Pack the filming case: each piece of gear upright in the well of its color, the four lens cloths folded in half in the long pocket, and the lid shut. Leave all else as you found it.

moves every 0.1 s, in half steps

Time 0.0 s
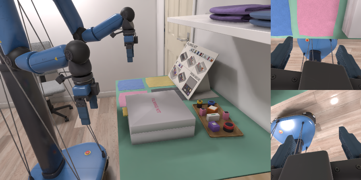C526 R451590385500600500494500400094e380541422 L488569493500600500494500400094e417536519

R500500500500500500460
R502498499500500500460 L497500505
R505494496499500498460 L492500513
R511488494499502496460 L484500527499500498500
R516482492501504496460 L478502541
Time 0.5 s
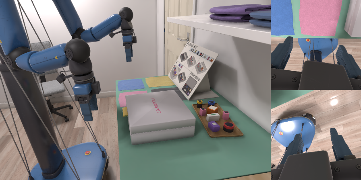C526 R453588384502600500493500400053e381541421 L486570497501600500494500400094e414536520

R522474489500504494460 L470504556501500496500
R527468485499504492473 L464504569501500496500
R532466481499506490500 L458504577501500496500
R534466480499506490500 L457504580501500496500
R534464482499506490500 L455504580501500496500
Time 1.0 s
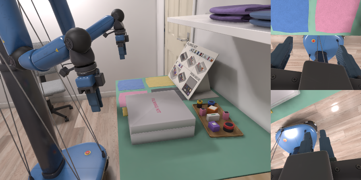C526 R461580379510599499488500401018e387541418 L475571517506600499494500400094e400540527

R532464483499506492500 L457504580501500496500
R532464481497506492500 L457504580501500496500
R532466481497506491500 L459504579501500496500
R528470484499504490500 L463504571
R523474488500504494500 L469502559501500497500
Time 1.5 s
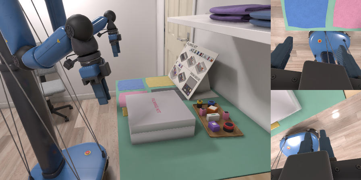C526 R469571375518598497483500401018e393540414 L465572536509600499494499400094e385541529

R518480490501502496500 L477502544
R513488494499502496500 L486502528
R507494496 L492502513
L497500505
hold
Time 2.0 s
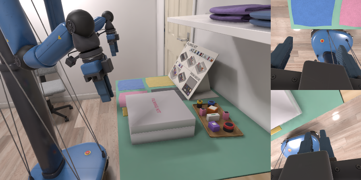C526 R472568373520598496481500402018e395540413 L461572543510599499493500400094e382541528

hold
hold
B502499501
B506498503
B511496505
B517494508
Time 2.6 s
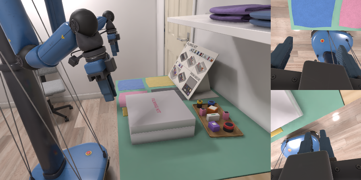C526 R475568373521598496483500402018e398540412 L463572543510599499495500400094e384541527

B523492511
B528490513
B531489514
B534488516
B536487517
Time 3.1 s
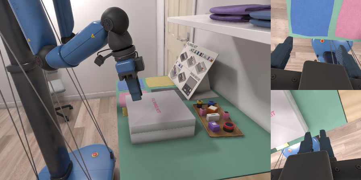C526 R498568373520598497488500401018e417540408 L477572542510600500500500400094e397541522

B537487518
L500500500 B537487518
B537487517
B535488516
B533489515
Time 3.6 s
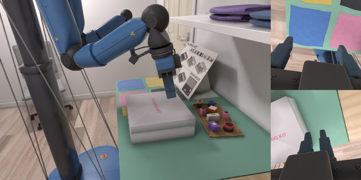C526 R525569374520598499495500400018e441540404 L492572541510600501507500400094e414541516

B529490514
L496498501500500498500 B525491512
B520493509
B515494507
B508497505
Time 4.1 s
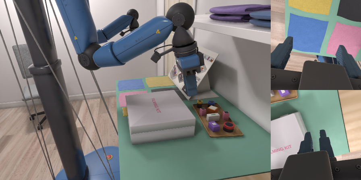C526 R540569375520598499498500400018e457540402 L501572541510599501510500401094e424541513

hold
hold
hold
hold
hold
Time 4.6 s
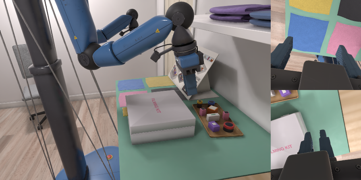C526 R539568376521598499499500400018e457540402 L500572541511599501511500401094e424541513

hold
R502502500
R500506500e500508500 L500506500e500508500
R498518500e500520500 L498518500e500520500
R498530500e500532500 L498532500e500532500
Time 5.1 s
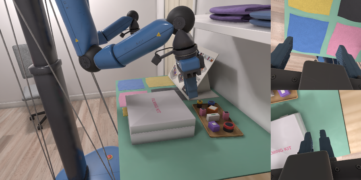C526 R540571375521598499499500400018e457542402 L501574541511599501511500401094e424543513

R498540500e498538500 L500542500e498538500
R500550500e496540501 L500550500e496540499
R502550500e498540500 L500550500e496540499
R500542500e500540500 L500542500e500540500
R500538500e500540500 L500538500e500540500
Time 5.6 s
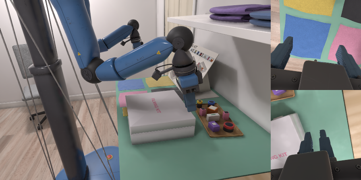C526 R540584376520598499499500400018e457552402 L500588541510599501511500401094e424554512

R500536500e500540500 L500536500e502540500
R500536500e500540500 L500536500e500540500
R500538500e500540500 L500538500e500540500
R500540500e500540500 L500540500e500540500
R500540500e500540500 L500540500e500540500
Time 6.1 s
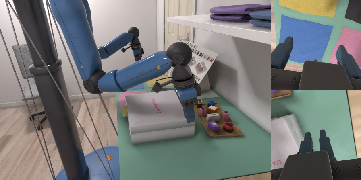C526 R540594376521598499499500400018e457564402 L500598541511599501511500401094e424565512

R500538500e500540500 L500538500e500540500
R498536500e500540500 L500536500e500540500
R500536500e500540500 L500538500e500540500
R500540500e500540500 L500540500e500540500
R500536500e502540500 L500534500e502540500
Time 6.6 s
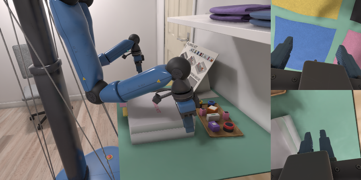C526 R540606376521598499499500400018e457575402 L500610541510599501511500401094e424576512

R500524500e504538499 L500524500e504538501
R500510500e504522499 L500512500e504522501
hold
hold
L498500500
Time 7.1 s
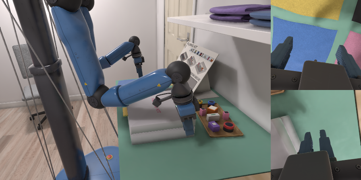C526 R540608376521598499499500400018e458580402 L500612541511599501511500401094e425581513

hold
hold
R504502501
R513502504500500502500
R528502510501500504500
R541504516501500506500
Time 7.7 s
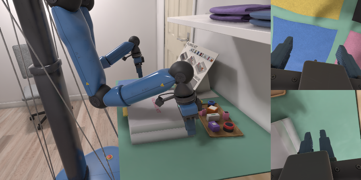C526 R543609377519598500499500400018e461579401 L500612541511599501511500401094e424581513

R554508520499500508500
R566508524499500508500
R575508527501500508500
R577508527501500510500
R575510527500500510500
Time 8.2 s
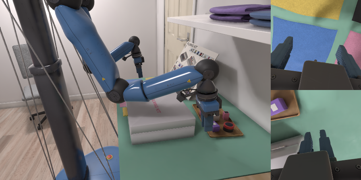C526 R559611383512599500499500400018e479573399 L500612541511599501511500401094e424581513

R575512527500500510500
R573522525501500508500
R568532524501498506500
R556536520501500506500
R545532514501500504500
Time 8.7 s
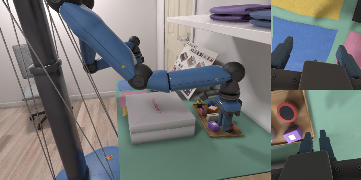C526 R580618390501600500499500400018e500560400 L500612541511599501511500401094e424581513

R532526509500500502500
R521516507
R510508502500500500500
hold
hold
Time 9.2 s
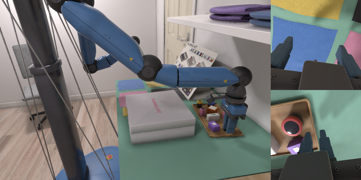C526 R585623392500600500499500400018e507553400 L500612541511599501511500401094e424581513

L500500500
hold
R498504500
R498514502
R498524502
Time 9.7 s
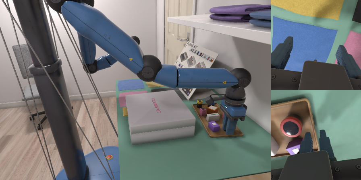C526 R585624392500600500499500400018e506554400 L500612541511599501511500401094e424581513

R498528502
R496524503
R498512502
R500504500
hold
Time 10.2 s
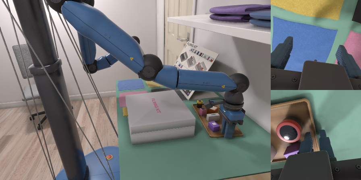C526 R585629392500600500499500400018e507553400 L500612541511599501511500401094e424581513

hold
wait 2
R498502500
R500504500
R500506500
R500506500
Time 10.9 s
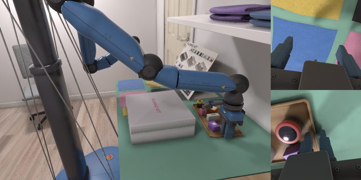C526 R585630392500600500499500400018e507553400 L500612541511599501511500401094e424581513

R498508500
R500508500
R500508500
R500500500
hold
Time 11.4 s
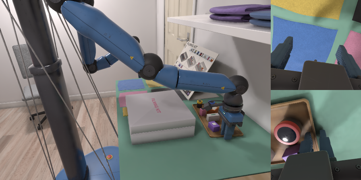C526 R585631392500600500499500400018e508552400 L500612541511599501511500401094e424581513

R500500500
hold
hold
hold
R500500500500500500482
hold
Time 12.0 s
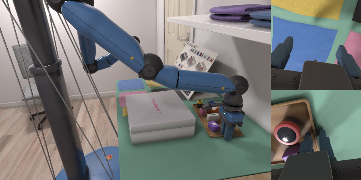C526 R585631392500600500499500400018e508552400 L500612541511599501511500401094e424581513

hold
hold
hold
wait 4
R499500496
R499500492
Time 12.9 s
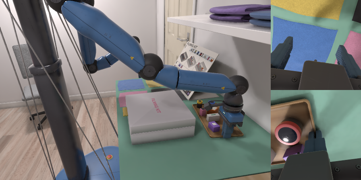C526 R585631392500600500499500400003e508552400 L500612541511599501511500401094e424581513

R498500488
R498500486
R498498486
R498498486
R500498488498502500500
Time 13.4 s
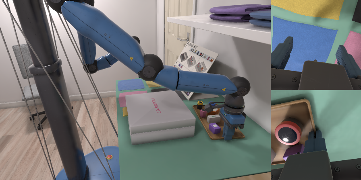C526 R584631389500600500499500400003e507552399 L500612541510599501511500401094e424581513

R500498490
R499498492
hold
hold
hold
R499498496500502500500
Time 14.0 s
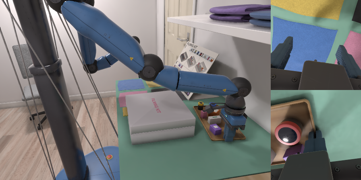C526 R584631387500600500498500400003e507552398 L500612541510599501511500401094e424581513

R497498492
R497498490
R497498490500504500500
R496498486
R496498484500504500500
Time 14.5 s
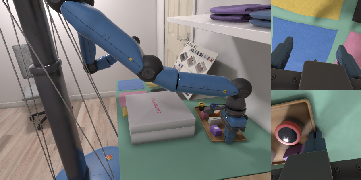C526 R583631385500600500496500400003e507553397 L500612541511599501511500401094e424581513

R493498481500504500500
R493498479500506500500
R492498475500508500500
R490498473500508500500
R487498470500510500500
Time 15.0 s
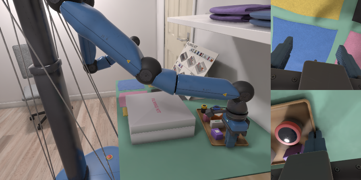C526 R581631379500600500490500400003e505554394 L500612541510599501511500401094e424581513

R485498466500510500500
R479498465500512500500
R474498463500516500500
R471498466498518500500
R465498467498522500500
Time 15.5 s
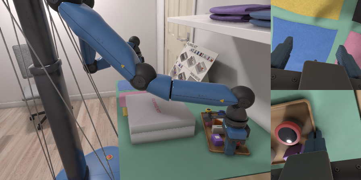C526 R576631370500600500479500402003e499558391 L500612541510599501511500401094e424581513

R461498467500524500500
R459498468500524500500
R456498474500524500500
R454498477500526500500
R453498481500526500500
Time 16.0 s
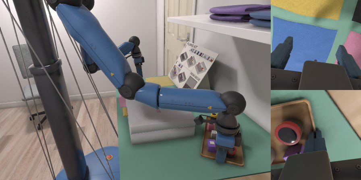C526 R564631361500600500456500410003e489566389 L500612541510599501511500401094e424581513

R453500483498526500500
R451500485498524500500
R452498487500524500500
R452498491500526500500
R450498493500526500500
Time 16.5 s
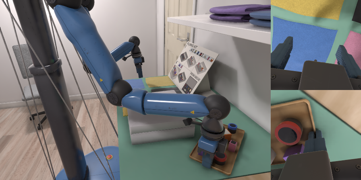C526 R550631358500600500435500424003e478572391 L500612541510599501511500401094e424581513

R449498496500526500500
R449500496500526500500
R451500497500524500500
R449498500498524500500
R448498502498526500500
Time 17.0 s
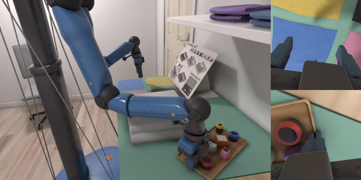C526 R536631357500600500419500441003e466577395 L500612541510599501511500401094e424581513

R448500504500526500500
R448500506500524500500
R449498508500524500500
R449498508500524500500
R449498508498522502500
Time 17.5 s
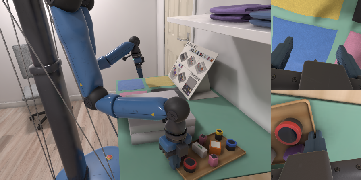C526 R523631358501600500408501460003e454580400 L500612541510599501511500401094e424581513

R449500508498520502500
R451500507500520500500
R453498507500518500500
R457498509500514500500
R458500506500512500500
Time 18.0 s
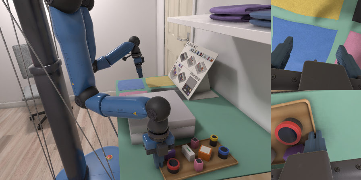C526 R509631361500600500402500479003e443581406 L500612541510599501511500401094e424581513

R460500506500510500500
R466498505500508502500
R470498502500506502500
R472500502500506500500
R476500502
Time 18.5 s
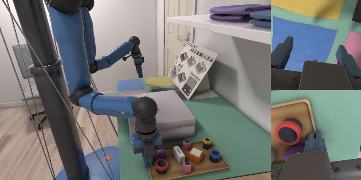C526 R500631362501600500401501486003e437581411 L500612541510599501511500401094e424581513

R480498501500504502500
R482498503
R484498502500502500500
R488498500500502500500
R490498500
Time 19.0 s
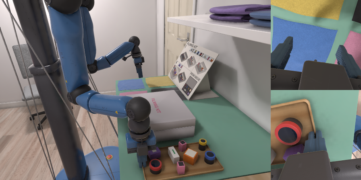C526 R495631362500600500401500488003e434581413 L500612541511599501511500401094e424581513

R492498499500502500500
R494498501
hold
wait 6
R500498500500500500512
hold
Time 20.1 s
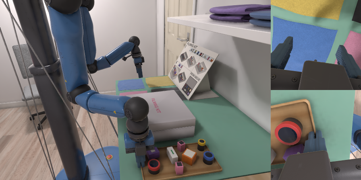C526 R494631362500600500401500489003e434581414 L500612541511599501511500401094e424581513

hold
hold
hold
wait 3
R498496500 L500496500
R498484500e500486500 L500486500e500486500
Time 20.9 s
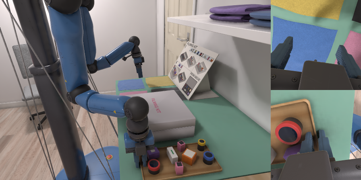C526 R494630362500600500401500489015e434581414 L500612541510599501511500401094e425581513

R500470500e500468500 L500470500e500468500
R500458500e502458498 L500458500e500458500
R500450500e502458498 L500450500e502458502
R500450500e502458498 L500448500e502458502
R500454500e502458500 L500454500e502458500
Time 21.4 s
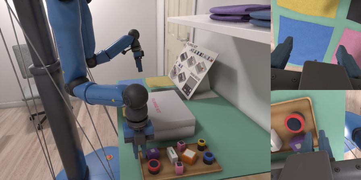C526 R494619362501600500401500489015e434570414 L500600541511599501511500401094e425571513

R500456500e500458500 L500458500e500458500
R500458500e500458500 L500458500e500458500
R500460500e500458500 L498460500e500458500
R500460500e500460500 L498460500e500460500
R500462500e500460500 L500462500e500460500
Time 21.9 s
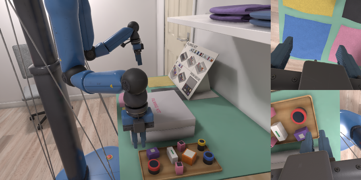C526 R494607362500600500401500489015e434559414 L500588541510599501511500401094e425559513

R500470500e500460500 L500470500e496460499
R500484500e498472500 L500484500e496472499
hold
hold
hold
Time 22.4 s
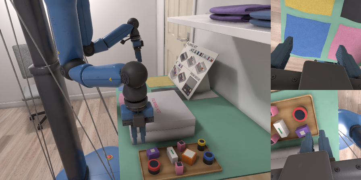C526 R494603362500600500401500489015e434553414 L500585541510599501511500401094e424553513

hold
R501498504500498500540
R503498506500496500540
R505498509500492500540
R508498511500490500540
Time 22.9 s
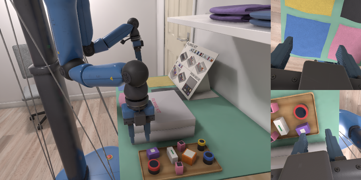C526 R495603364500600500401500484047e434553414 L500585541511599501511500401094e424554513

R510498515500486500540
R511498519500484500540
R513496522500480500500
R518494528500476500500
R521494531500474500500
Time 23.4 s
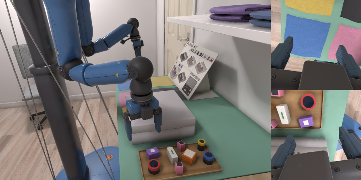C526 R499602370500600500406500466094e433553413 L500584541511599501511500401094e424554513

R521496535500470500500
R520496539500466500500
R518496542500466500500
R511496545500466500500
R503496550500464498500
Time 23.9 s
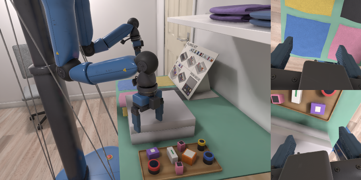C526 R504601380500600499419499441094e431553412 L500585541510599501511500401094e424554513

R496498553499464496500
R490500554499466496500
R486498557499466496500
R486498557500464498500
R486500557500464498500
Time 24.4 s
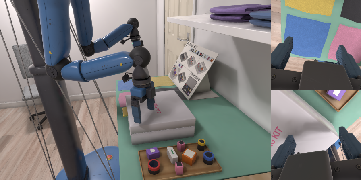C526 R501601397503600498447500415094e421551411 L500584541511599501511500401094e424553513

R486500557499466496500
R484500557499466496500
R482500555499464496500
R476502552499466494500
R469504549499466490500
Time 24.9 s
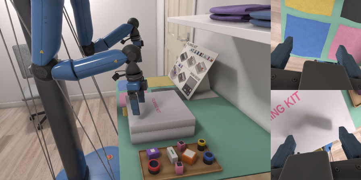C526 R496601411508600498475500403094e412549405 L500585541510599501511500401094e424554513

R462504542500470488500
R452506533500474486500
R449508526500476484500
R452508519500480484500
R458506514502484486500
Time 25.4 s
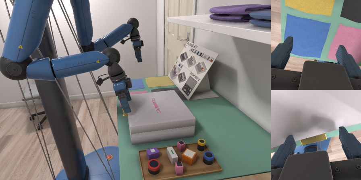C526 R484603420522598500500500400094e397540389 L500584541511599501511500401094e424554513

R463504512502486490500
R471504510501490492500
R479504509499492492500
R483504507499494494500
R486502504501494496500
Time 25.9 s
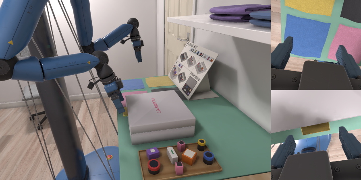C526 R476604422530595503510500400094e396534373 L500584541511599501511500401094e424554513

hold
hold
hold
hold
R500500500
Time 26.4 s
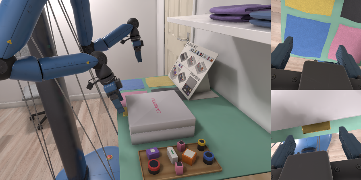C526 R476604423531595504511500401094e396533371 L500584541511599501511500401094e424554513

R500502500
hold
hold
hold
R500504502
R502508502
